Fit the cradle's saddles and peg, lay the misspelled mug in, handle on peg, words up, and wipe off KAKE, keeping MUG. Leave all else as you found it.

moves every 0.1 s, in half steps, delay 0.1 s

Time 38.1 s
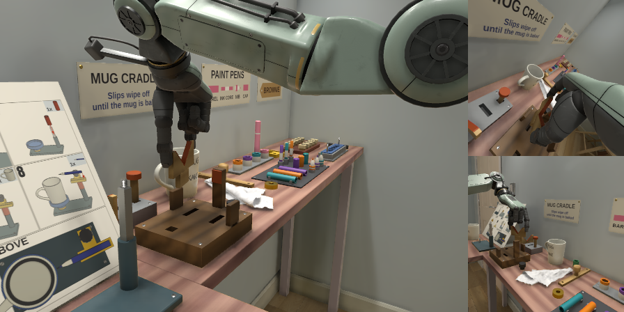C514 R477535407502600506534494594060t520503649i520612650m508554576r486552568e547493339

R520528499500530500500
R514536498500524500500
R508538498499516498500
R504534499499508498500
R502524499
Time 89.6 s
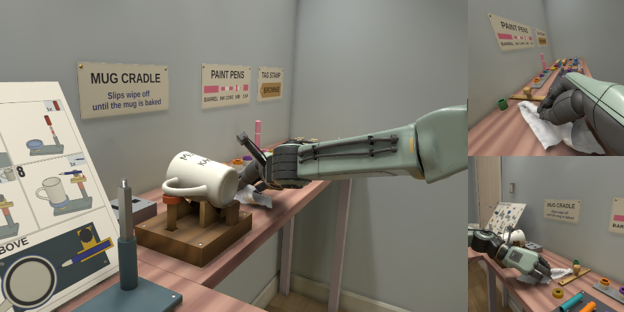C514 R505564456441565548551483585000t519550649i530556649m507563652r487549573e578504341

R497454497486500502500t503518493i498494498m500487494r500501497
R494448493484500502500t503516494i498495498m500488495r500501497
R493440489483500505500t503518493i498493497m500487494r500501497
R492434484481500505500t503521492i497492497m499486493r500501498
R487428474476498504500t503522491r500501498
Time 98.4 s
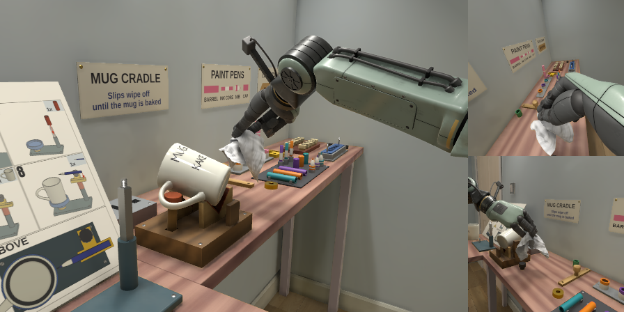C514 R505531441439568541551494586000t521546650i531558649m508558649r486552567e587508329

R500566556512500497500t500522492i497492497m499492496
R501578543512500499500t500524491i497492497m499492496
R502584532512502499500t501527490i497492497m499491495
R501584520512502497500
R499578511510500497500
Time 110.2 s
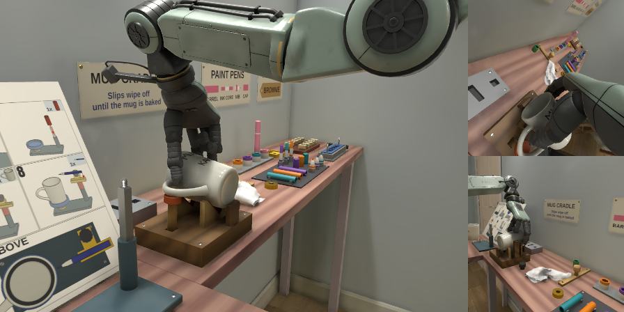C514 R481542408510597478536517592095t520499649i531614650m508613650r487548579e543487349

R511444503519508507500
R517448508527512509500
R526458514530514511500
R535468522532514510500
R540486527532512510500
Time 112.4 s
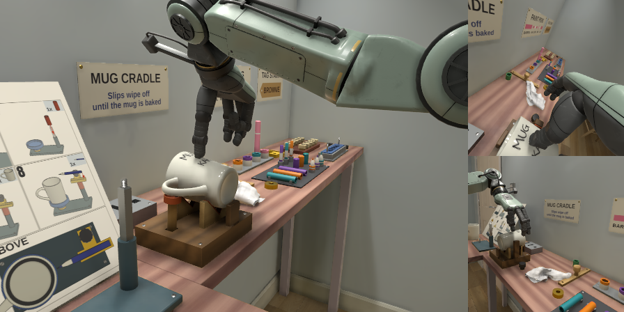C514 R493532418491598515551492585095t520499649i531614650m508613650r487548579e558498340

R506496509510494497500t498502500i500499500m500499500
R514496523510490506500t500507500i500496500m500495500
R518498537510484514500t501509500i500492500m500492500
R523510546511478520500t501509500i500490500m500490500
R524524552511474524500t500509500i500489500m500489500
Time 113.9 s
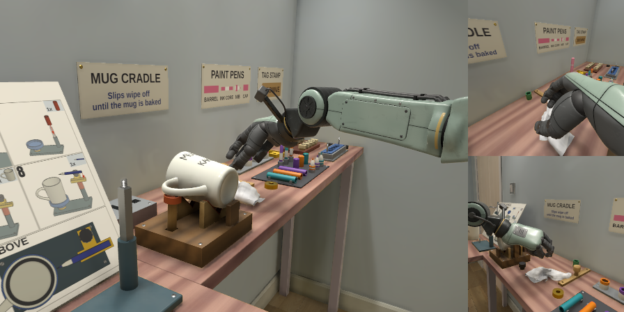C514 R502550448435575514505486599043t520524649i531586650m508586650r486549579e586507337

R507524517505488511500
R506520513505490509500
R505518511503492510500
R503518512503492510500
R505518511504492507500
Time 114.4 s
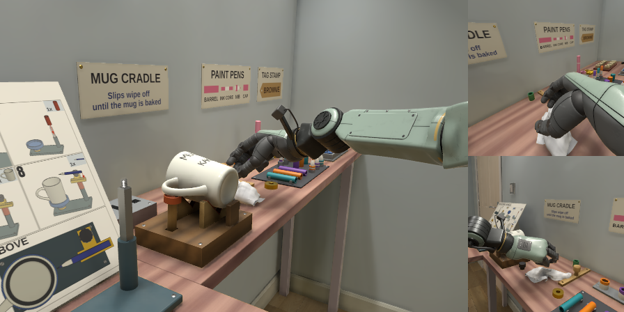C514 R503556453426566510496482598042t520525649i531587650m508586650r487549580e586505343

R504518507504494507500
R504514507502496508500
R501508504501496504500
hold
hold
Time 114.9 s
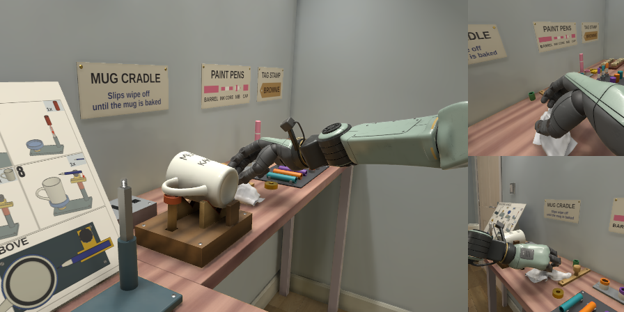C514 R503559454423563508493479598042t520525649i531587650m508586650r487549580e586504347

R500502500
R500512500
R500524500500502500500
R499534498
R499536498
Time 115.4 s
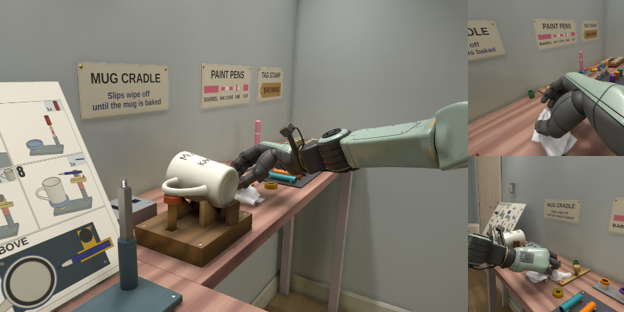C514 R503563454423563508494479598042t520525649i531587650m508586650r487549580e585503348

R502530499
R502520499
hold
hold
hold
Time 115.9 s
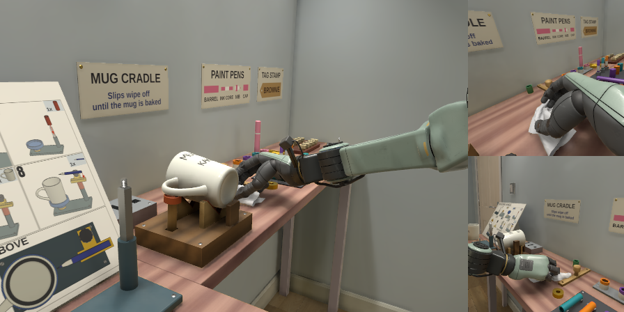C514 R504568454423563508494479598041t520526649i531586650m508586650r487549580e584503351

hold
R500502500t498500500
Rt499504500i500495500m500496500
Rt499506500i500494500m500494500
Ri500494500
Rt499505500i500494500m500494500
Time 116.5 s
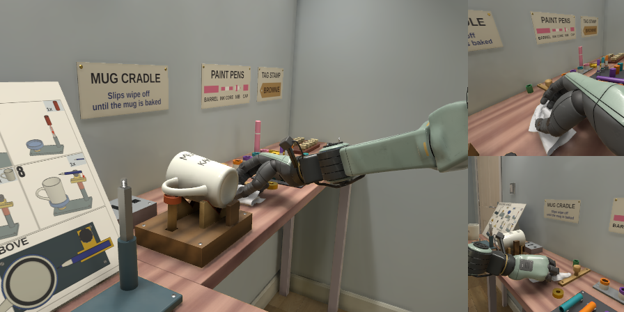C514 R504568454423563508494480598031t521531649i531581650m508581650r487549580e584503351

Rt499505500i500494500m500494500
Rt499505500i500494500m500494500
Rt499505500i500494500m500494500
Rt499505500i500494500m500494500
Rt499506499i500494499m500494499
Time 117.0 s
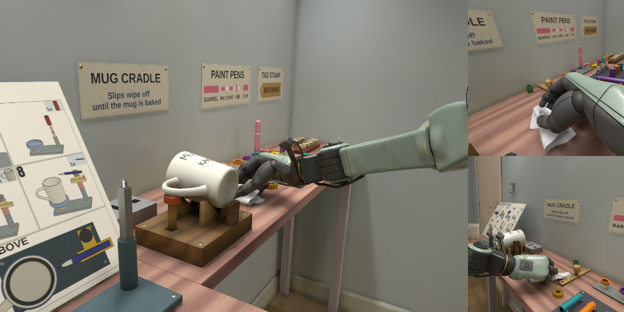C514 R504568454423563508494479598015t520538649i531572650m508573651r487549580e584503351

Rt500506499i500493499m500493499
Rt500505500i500494500m500494500
Rt500504500m500494499
Rt500504500i499495500m500494499
Rt500505500i499494500m500493499
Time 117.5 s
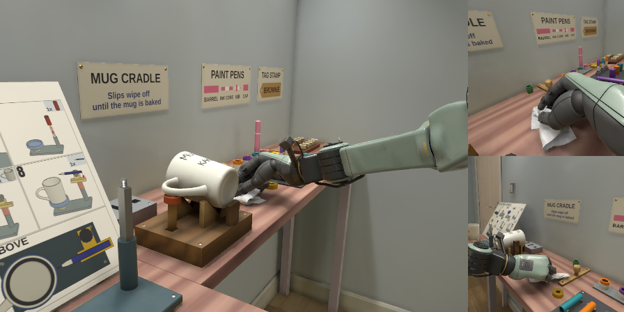C514 R504568454423563509494479598001t520544649i531564650m508566650r487549580e584503351

Rt500505500i500494499
Rt500505500m500494499
Rt500507499m500494499
Rt500508498i499497499m499495498
Rt501516494i497493497m499491495r500500497
Rt502524491i496489496m498487493r500500496
R498498499498500499500t502525491i496488496
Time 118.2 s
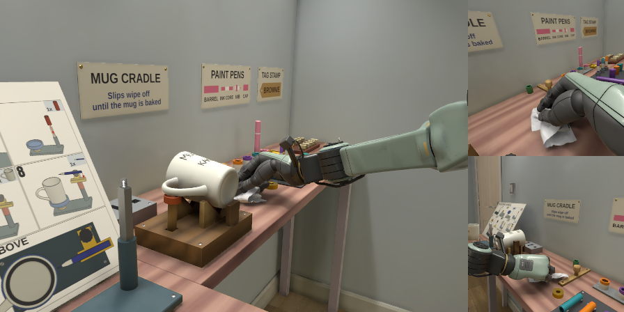C514 R504568454423563509494479598000t519546650i531560650m509563652r487549579e584503351

R497490497496504499500r500500497
R499480496494506500500t503524491r500500497
R499472498492506500500t502518494i498493497m499489495r500500497
R499472496492508500500t502512496i499496498m499492496r500501497
R499474496492508500500r500501497
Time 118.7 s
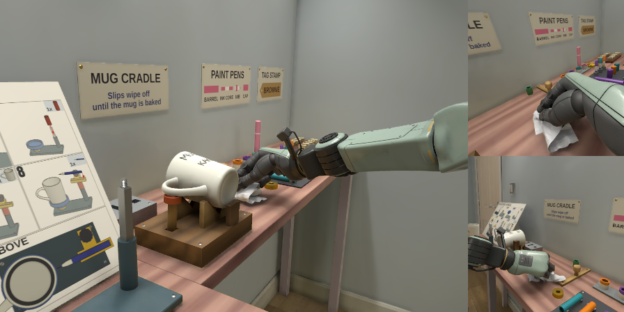C514 R503563453423564508498485599000t519547650i531558649m508563651r487549573e585504346

R499474498492508500500t502514496i499496499m499491496r500501497
R501472496490508501500t502515495i498495499m500490496r500501497
R500466492489510499500t501513496i499496499m500491496r500501497
R499462490487510499500t501515495i498495498m500490495r500501498
R501462489487510499500t501518494i498494498m499489495r500501499
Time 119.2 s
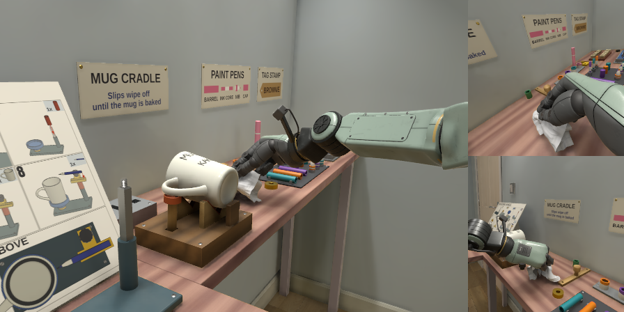C514 R503555452425565509506494600000t520548650i531557649m509563652r486551568e586506341

R501460489485512500500t501520493m498488494
R499446482481516499500t501522492i497492497m498487493
R499436471477520498500t502524491i497492497m498486493
R500432461475522498500
R498432453473524499500
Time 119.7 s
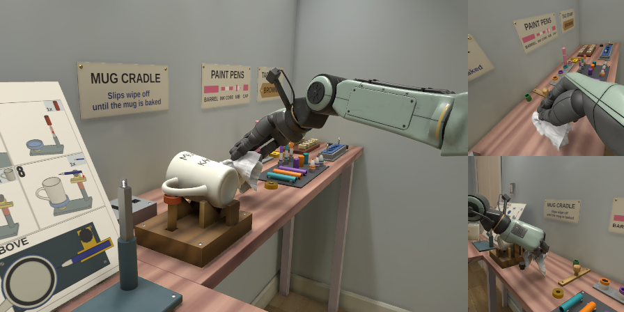C514 R504541446427567509522511597000t520548650i530556649m509563652r486551568e587507337

R493438444472524497500
R490446439472524497500
R487456437473522499500
R485468442475518498500
R486480454481512499500
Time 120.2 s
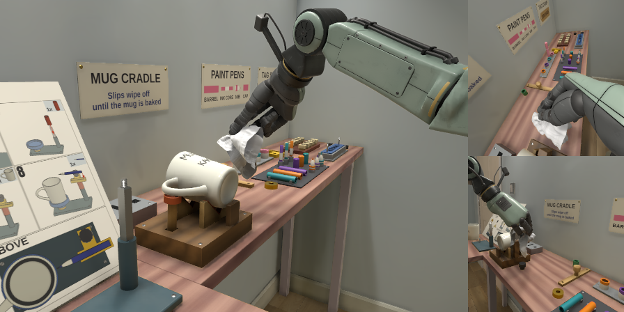C514 R503526431430570509544533584000t520547650i530556649m509563652r486551568e583507335

R488490470487506499500
R494498485t502523491m498487493
Rt502521492i498493497m498488493
Rt501514495i499496498m499491495r500501499
Rt501513496i500497499m500492496
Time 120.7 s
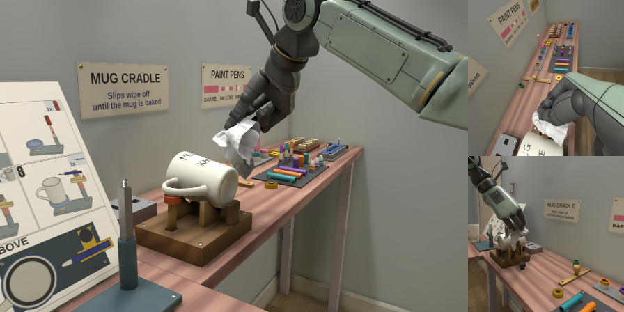C514 R501524425431572507548539579000t519547649i530556649m508562651r486551568e582506335

hold
hold
hold
Rr500499500
hold
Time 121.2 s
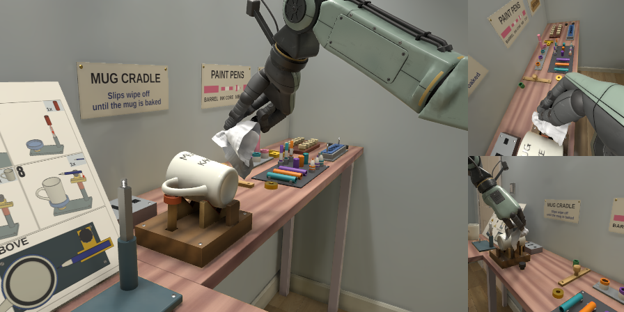C514 R501524425431572507548539579000t520547650i531557649m509563652r486552567e582506335

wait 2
R490500486498500501500
R482500472496500501500
R474502455495500503500
R467506445493500504500
R463512439493500504500
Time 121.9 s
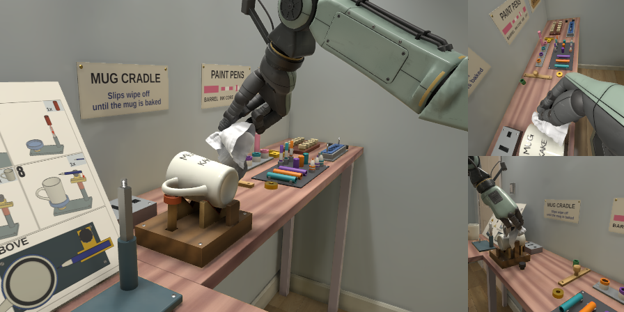C514 R496525418429571505547542578000t520547650i531557649m509563652r486552567e582507333

R466520443493500504500
R474526455495498503500
R482528470497498503500
R490520484
R496512493
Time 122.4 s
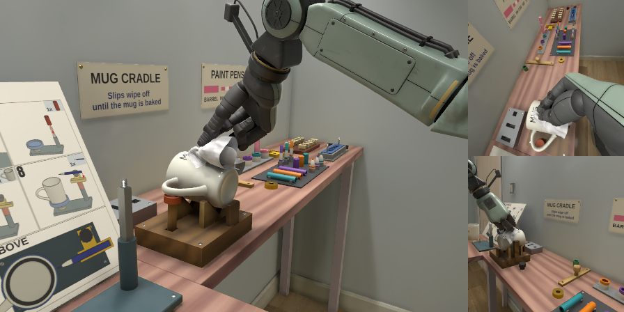C514 R489530406427569502546546576000t520547650i531557649m509563652r486552567e583507329

hold
hold
Rt501515495i498496498m499491495
Rt500513496i498497499m499492496
R498502499501500498500
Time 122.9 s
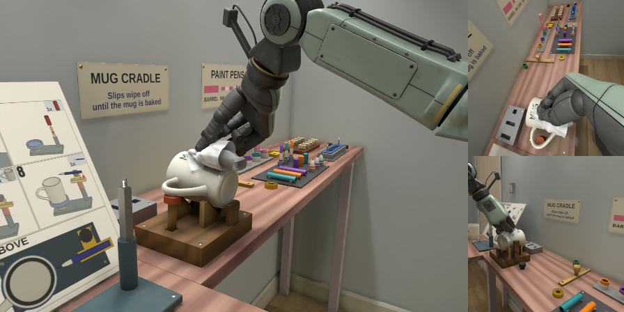C514 R489531405427569501545547576000t520547650i531557649m509563652r486552567e583508329

R494500493505500497500t500514496i499496499m498491496
R492500486511500493500t501516495i499495498m498490495
R489500480516500490500t501518494i498494498m499489495
R486504477518500489500t502520493i497493497m499488494
R484504477518500489500t502522492i497492497m499487494
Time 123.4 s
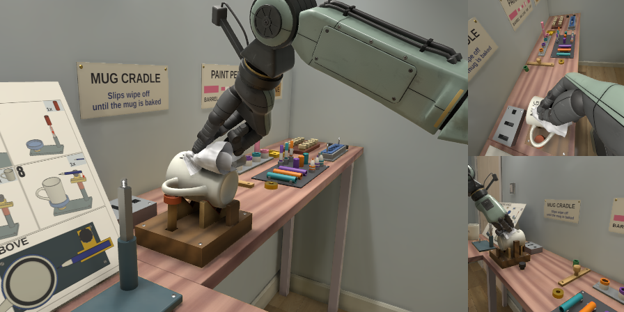C514 R487531402432573508548537580000t520548650i530557649m509563652r486552567e583508327

R486506479518500489500t501516494i499495498m498490495
R487508481518500489500t501518494i499495498m499489495
R489508482516500492500t500513496i499497499m499491496
R490508486513500493500t501515495i498496498m499490495
R494504493507500496500t500513496i498496499m498491496
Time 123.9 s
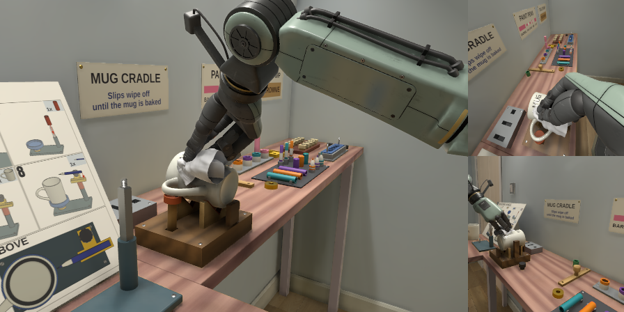C514 R484534397439577521551517584000t520547650i531557649m509563652r486552567e582508324

hold
R500500500
hold
hold
hold
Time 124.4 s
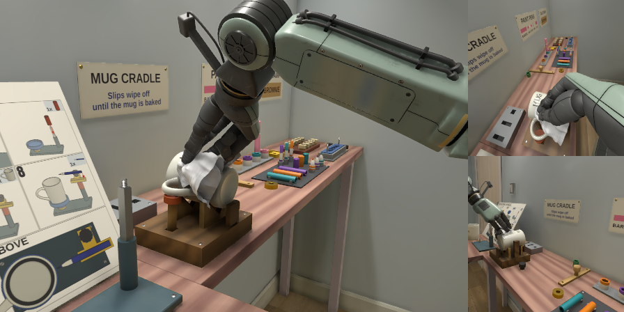C514 R483534397440577522551516584000t519547650i530558649m508562652r486552567e582508324

hold
hold
hold
hold
hold
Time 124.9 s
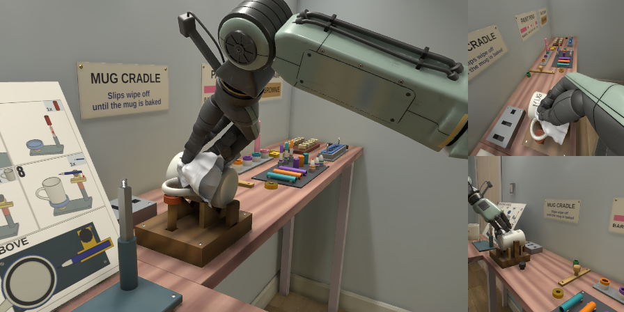C514 R483534397440577522551516584000t519547650i530558649m508562652r486552567e582508324

hold
hold
hold
hold
R501498502498500501500
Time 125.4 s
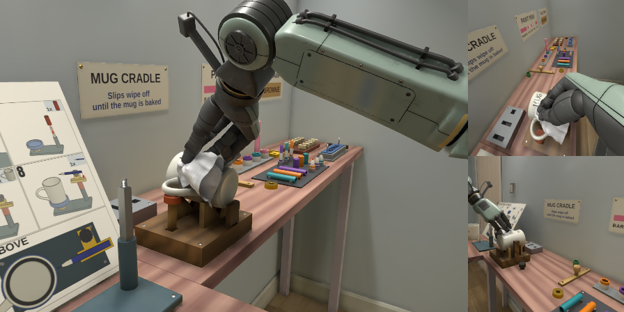C514 R483534397440577522551516584000t519547650i530558649m508562652r486552567e582508324

R503496503495500503500
R507492511489500507500
R513490519484500510500
R517492526478500512500
R518498528476500512500
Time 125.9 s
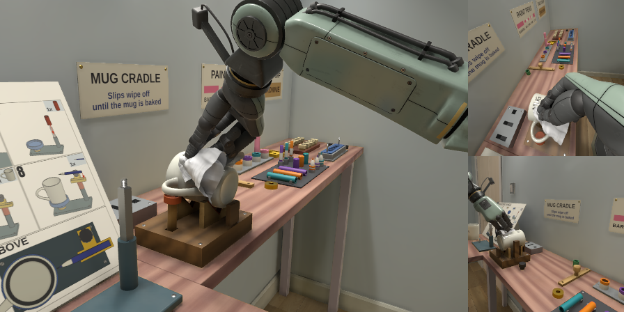C514 R486532400434574512549530582000t519547650i530558649m508562652r486552567e583508326

R518500530477500514500
R518502530477500514500t501514495m500492495
R518506530475500515500t501517494i499494498m500491495
R516510529474500513500t501519493m499489494
R515512527476500512500t501516494m499490495
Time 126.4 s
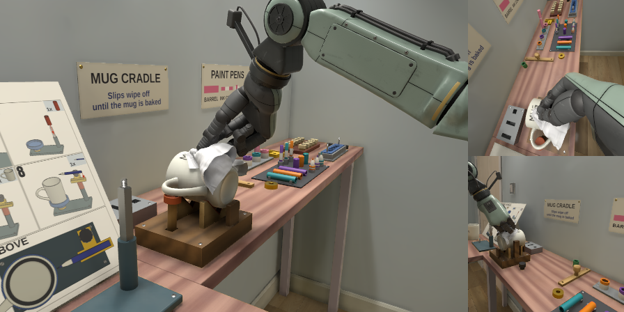C514 R490532407424565496543555572000t520547650i531556649m508562651r486552567e583507331

R512512524480500511500t501518494i498495498m499489495
R506506513t502520493i497494498m499488494
R499498498504500499500t501514496i498497499m499491496
R492492484514500492500t500513496m499492496
R485492475519502487500
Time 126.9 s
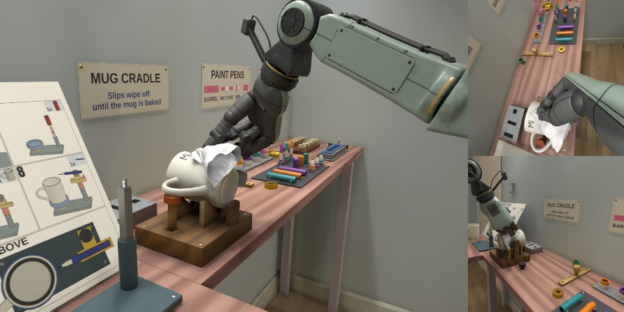C514 R491532409423563493541559569000t520547650i530557649m509562652r486552567e584507332

R482492470523502486500t500514495m499491495
R482496470525500485500
R482500470525498485500t501516494i498495498m498490495
R482502470523500486500t501518494i498494498m498489495
R482506472523500486500t501521493i498493497m498488494
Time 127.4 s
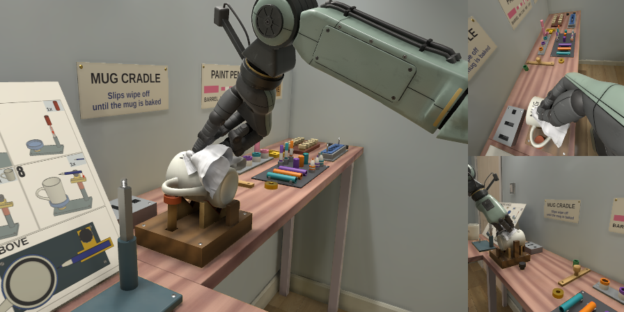C514 R487532402432573509549536580000t520547649i530556649m508562651r486552567e583508327

R483508474523500486500t502523492i498493497m499488494
R484508477520500489500t502525491i498492497m499487493
R487506483514500492500
R499498498500500500500t501518494i498494498m498489495
R509492512487500507500t500513496i498497499m498491496
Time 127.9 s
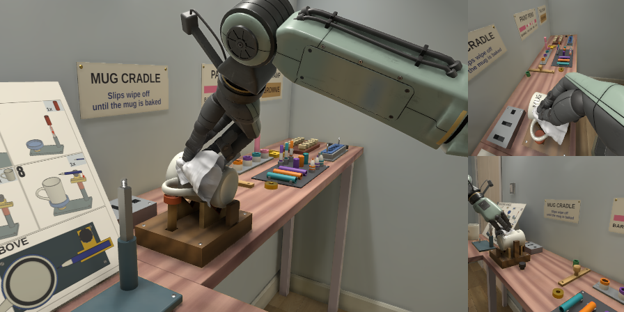C514 R484533397439577519551520584000t520548650i531556649m509563652r486552567e582508325

R514492523481500513500
R518496528477500514500
R518498530477500514500
R518500530477500514500t501514495
R518504530477500514500t500513496
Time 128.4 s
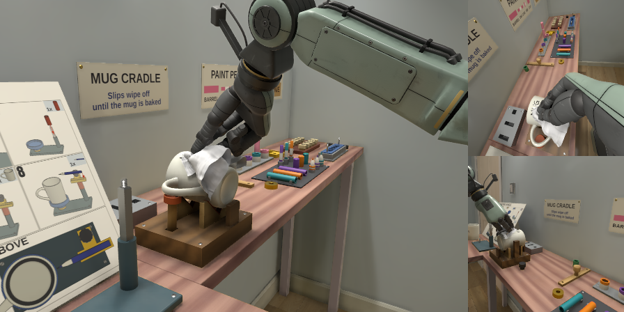C514 R488531404429570504547543577000t520547650i530557649m509562652r486551567e583508328

R518508528474500513500t500514495
R516512529474500513500
R514514529478500512500t501517494i499495498m499491495
R516506531491500506500t501519494i498494498m499490495
R518498530504500499500t501517494i499495498m499491495
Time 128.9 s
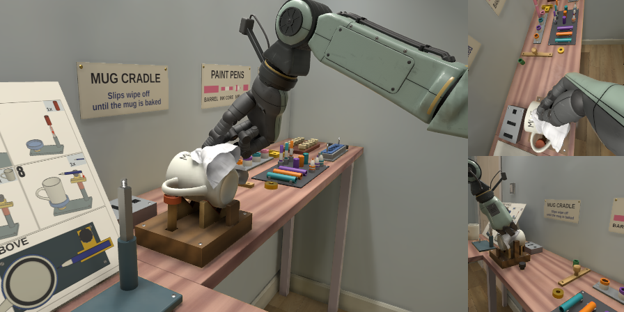C514 R492533412421561491541562567000t520547650i530557649m509562652r486552567e583507333

R520488528519502493500t500514495i499496498
R521482523530502488500t500513496i499497499m498492496
R522482519536502486500t500515496i499497499m498491496
R520482522538502486500t501517494i498496498m498490495
R520484520536502486500t501519494i498495498
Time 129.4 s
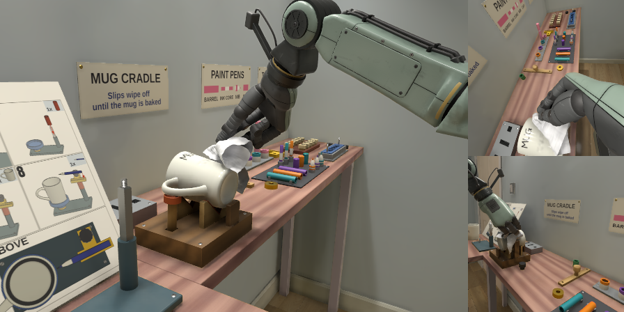C514 R498529419428569509547538580000t520547650i531557649m508562652r486552567e586508330

R520486520536504486500t501520492i498493497m499488493
R520484520536504488500t502522492i498492497m499487493
R522484519536502488500t502524491i497491497m499486493
R516488514528502490500
R511494510521502492500
